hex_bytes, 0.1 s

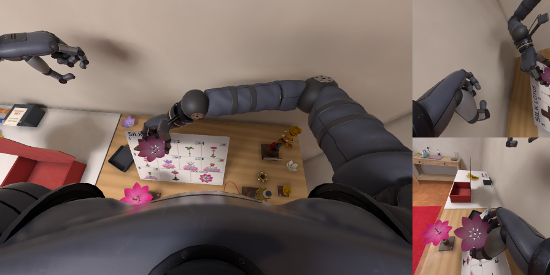R -170 480 187, -23 87 -44, -88 0 47, 46, tips 15 4 124, 15 87 125, 6 43 71, -10 40 63, -21 39 57. L -346 312 334, 31 94 15, -81 35 -48, 17, tips 17 -25 107, 17 -69 108, 6 -44 75, -10 -40 66, -21 -39 59. Base. Head 0 66. Camera 806, 0 91 41, 100 0 0

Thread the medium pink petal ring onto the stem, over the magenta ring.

87982490B8707D27468E7800800800800800800800800800800800800800800800800800800800800800D37800800800800800800800800800800800800800800800800800800800800
